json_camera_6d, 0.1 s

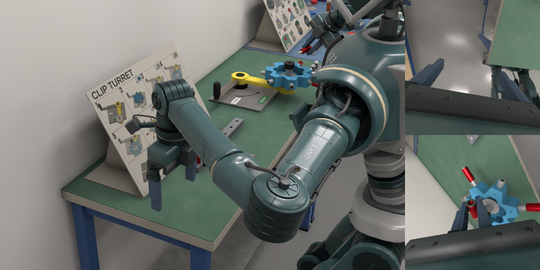R 365 -298 1773, -45 49 74, 47 84 -28, 18. L -58 110 1047, -1 86 50, 53 -42 74, 110. Base. Camera 798, 1 -87 -50
{"right": {"position": [0.365, -0.298, 1.773], "rotation": [0.761, -0.224, 0.608, 0.468, 0.840, -0.276], "gripper": 0.018}, "left": {"position": [-0.058, 0.110, 1.047], "rotation": [-0.848, -0.277, 0.451, 0.530, -0.421, 0.736], "gripper": 0.110}, "base": [0.000, 0.000, 0.000]}

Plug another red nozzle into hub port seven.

{"right": {"position": [0.403, -0.292, 1.790], "rotation": [0.868, 0.013, 0.496, 0.298, 0.785, -0.543], "gripper": 0.000}, "left": {"position": [-0.058, 0.110, 1.047], "rotation": [-0.848, -0.277, 0.451, 0.529, -0.421, 0.737], "gripper": 0.110}, "base": [0.000, 0.000, 0.000]}
